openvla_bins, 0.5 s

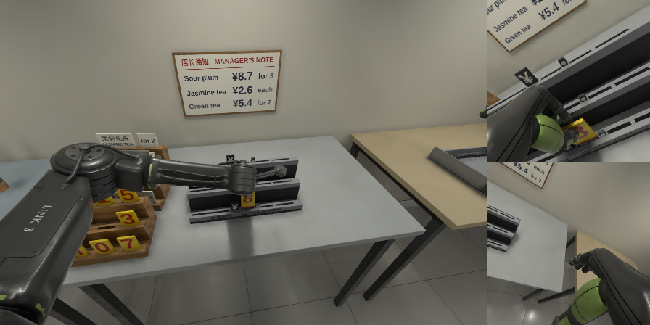R 390 -47 275, 0 80 61, 15 -60 79, 96, tips 15 -12 123, 21 106 124, 4 106 125, -13 107 122, -28 104 102. L 12 101 676, 13 70 71, 22 68 -71, 0, tips 15 -37 124, 16 -53 125, 7 -44 64, -10 -42 58, -22 -42 53. Base. Head 9 37. Camera 604, 0 -79 -61

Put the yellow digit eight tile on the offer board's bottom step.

128 128 128 128 128 128 255 128 128 128 128 128 128 128 128 128 128 128 128 128 128 128 128 139 137 128 128 128 0 128 128 128 128 128 128 128 128 128 128 128 128 128 128 128 128 128 128 128 128
